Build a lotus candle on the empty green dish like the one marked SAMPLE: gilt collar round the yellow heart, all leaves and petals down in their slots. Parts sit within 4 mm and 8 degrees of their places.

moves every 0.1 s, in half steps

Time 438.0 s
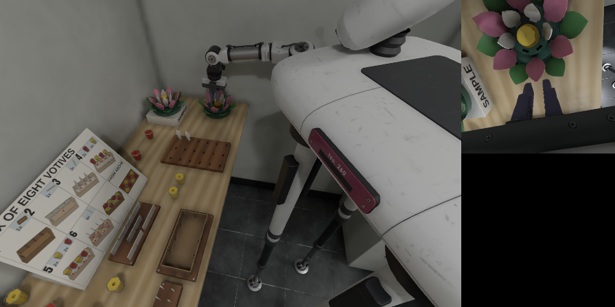C547 R479662489496600500598504480017e567591463

R422506394497502484500e408498491
R420510394497502484500e401500484
R422512394495504485500e397504479
R425518397495504485500e400510474
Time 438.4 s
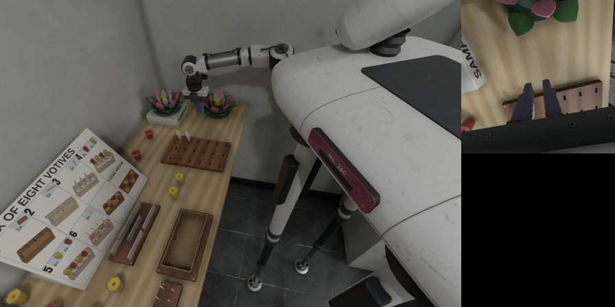C547 R463664466508600497597491479017e547591460

R428520403495502487500e406516471
R440524417498500490500e423518473
R453526432499500494500e440518478
R472528457
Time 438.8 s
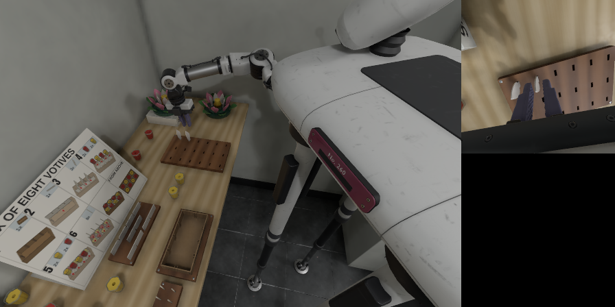C547 R450668449516599495596483478017e530595454

R487526478
R496518493
hold
hold
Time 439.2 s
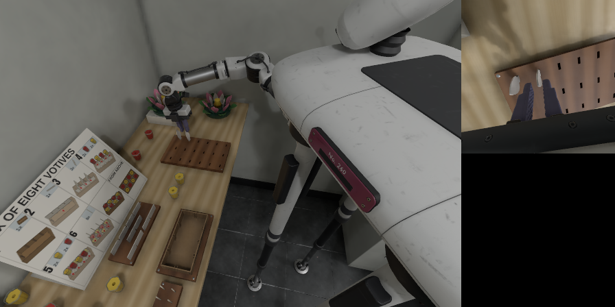C547 R449672446517598495596483478017e528597454

R500500500
hold
R502510502500500498500
R507520503
R507528503
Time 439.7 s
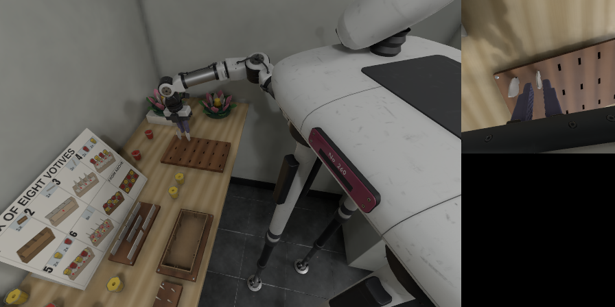C547 R449674446517598495596482478017e528598454

R507528503500502500500
R506526501
R504522499500500500483
R502514500
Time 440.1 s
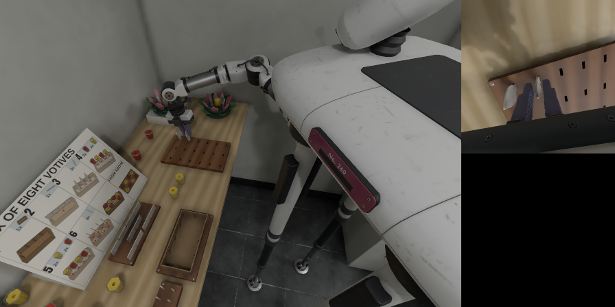C547 R451679446517598495596482477017e528601455

hold
R500500500
hold
hold
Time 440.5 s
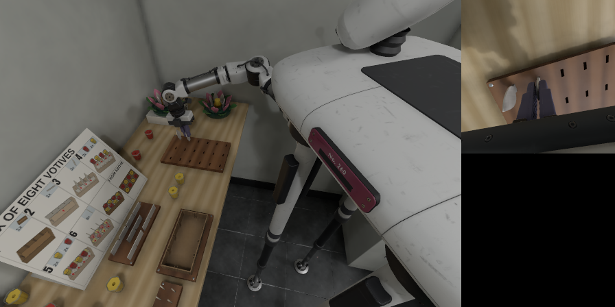C547 R451680446517598495596482478006e528601455

R502498500
R502484500e499484496
R502464500500498498500
R514440519500482498500
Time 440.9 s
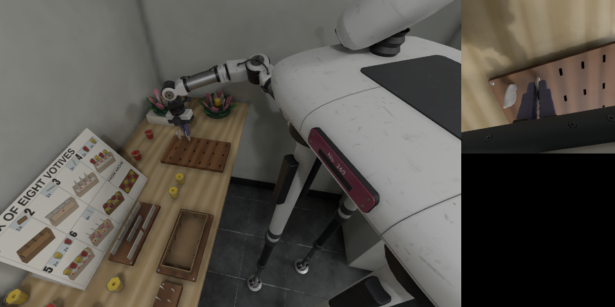C547 R451678446517598495596482478006e529599455

R532424544500458500500
R549424576500430500500e556460515
R561432594500408500500e569464518
R564444601500396500500e580474520
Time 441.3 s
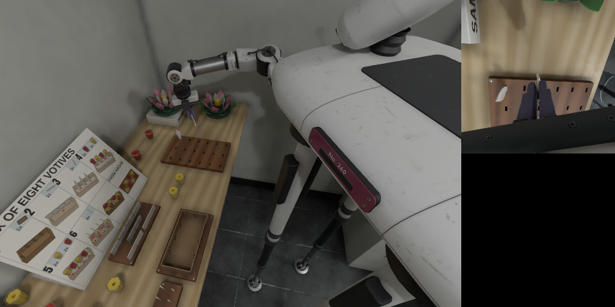C547 R460662460516599503596483523006e540591457

R564458601500390500500e584486521
R562468601500388500500e586494519
R562478601498388500500e588504518
R565494603498388498500e585516517
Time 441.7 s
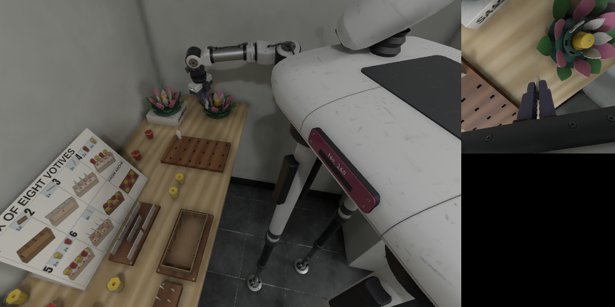C547 R473654481507599512551486585006e558590461

R567512604498390498500e581528516
R560540592498402498500e567546517
R546564572498422498500e548554514
R525568542498448498500e526544509
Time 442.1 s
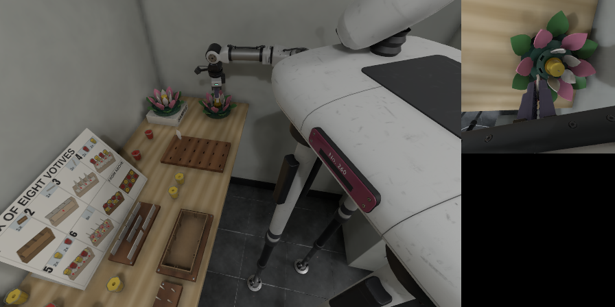C547 R485662500498599512485488598006e572598465

R510554516500470498500
R503530504500486500500
hold
hold
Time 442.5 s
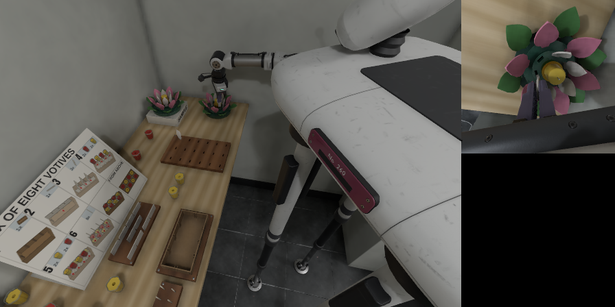C547 R486669502496599511471488595006e573603465

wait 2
R498504498
R498508498
R498512498
R500512500
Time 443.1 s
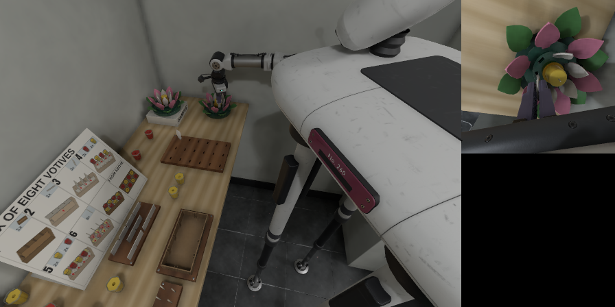C547 R486670502496599511471488595006e573604466

R500512500
R500510500
R500510500
R500510500
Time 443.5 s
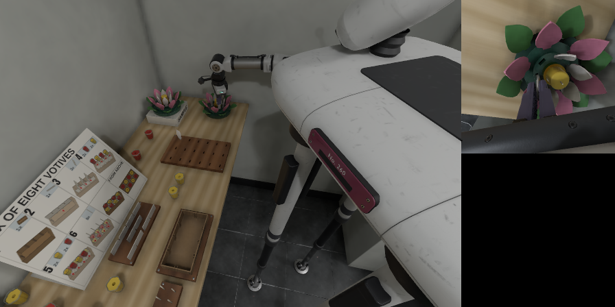C547 R486673502496599511471488595006e573605466

R500512500
R500512500
R502512500
R502512500
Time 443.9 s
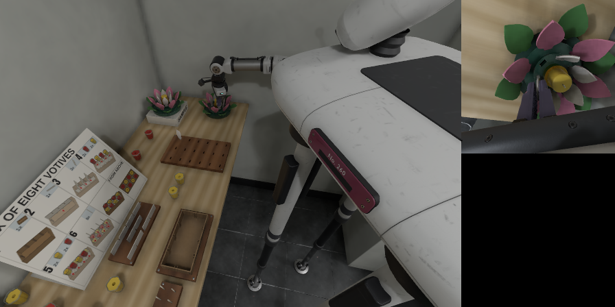C547 R485675502496599511471488595006e573606466

hold
R500504502500502498500
hold
hold
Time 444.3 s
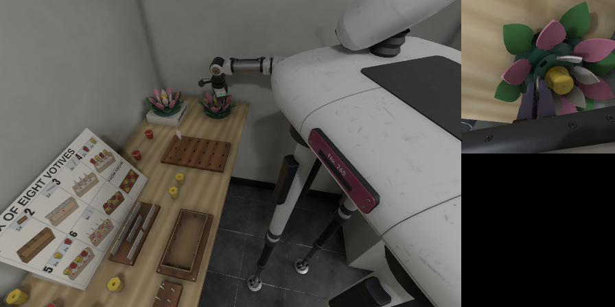C547 R485676502496599511472489595006e572607466

R502500500500500500512
hold
hold
hold
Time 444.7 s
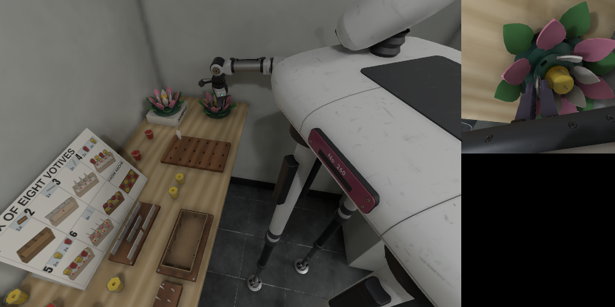C547 R486676502496599511472489595016e573607466

R500498500
R500484498
R499466496e500480498
R488446482498494500500e495466495
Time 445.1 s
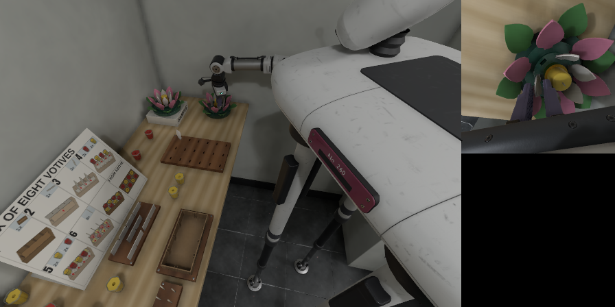C547 R486673501496599511472489595018e573605466

R474432463496486499500
R446442438493470497500
R423462416489456494500
R408484405486446493500e413498494
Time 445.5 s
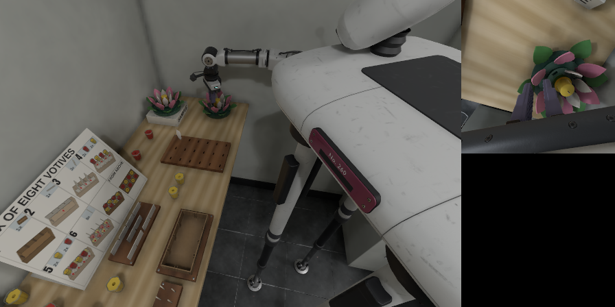C547 R478662492496600507458492590018e565601465

R406494403486440491500e399502488
R408500405485434489500e392508482
R410506404487432486500
R410514404489436486500
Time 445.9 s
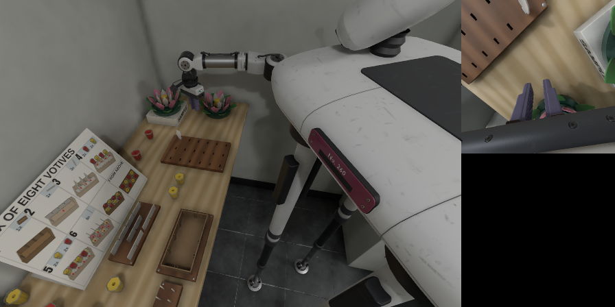C547 R459661472503600496422505563018e544602461

R411522406491440486500e384522455
R421532416493450487500e394522451
R434538428498462490500e412524453
R459542451499476494500e446522468
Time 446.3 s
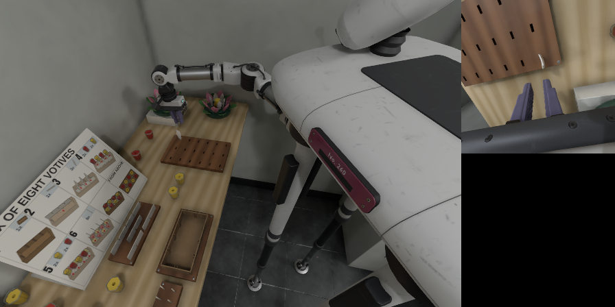C547 R440667452516598494404517524018e521607452

R482538475500486498500
R498526492
hold
hold
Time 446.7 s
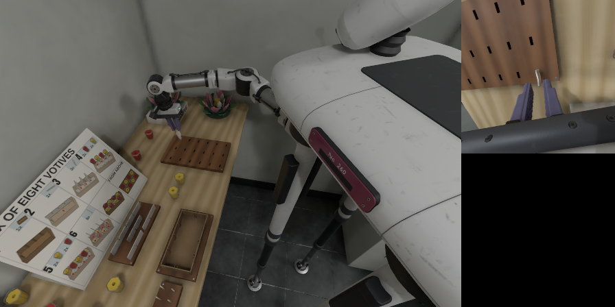C547 R438673449518598495403518518018e518610450

R500500500
hold
R500508500
R502518498
R502526498
